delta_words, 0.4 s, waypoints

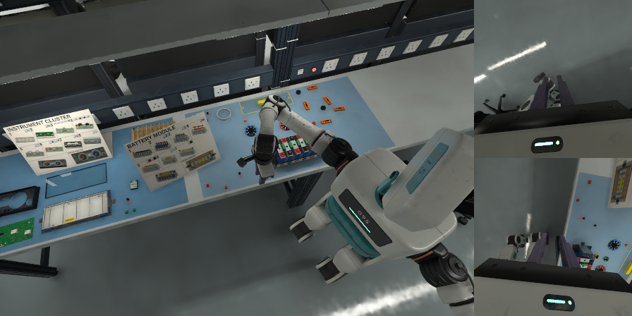R 68 940 428, -1 100 0, -27 0 96, 33. L 406 939 -160, -1 100 0, -100 -1 -4, 22. Base. Camera 2004, -3 87 48, 100 3 0

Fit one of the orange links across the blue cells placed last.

R down 1 L left 2 tipaway 0 B476500520
